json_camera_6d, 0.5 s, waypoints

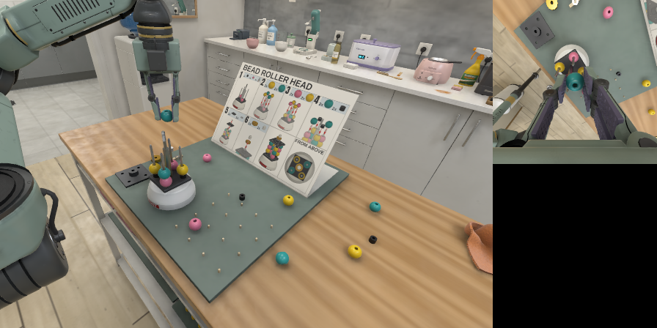R -183 -121 557, -6 82 57, 97 -8 21, 26. Base. Camera 470, 6 -82 -57
{"arm": {"position": [-0.183, -0.121, 0.557], "rotation": [-0.217, -0.564, 0.797, 0.975, -0.076, 0.211], "gripper": 0.026}, "base": [0.000, 0.000, 0.000]}

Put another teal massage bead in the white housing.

{"arm": {"position": [-0.187, -0.124, 0.562], "rotation": [-0.220, -0.567, 0.793, 0.973, -0.077, 0.215], "gripper": 0.018}, "base": [0.000, 0.000, 0.000]}
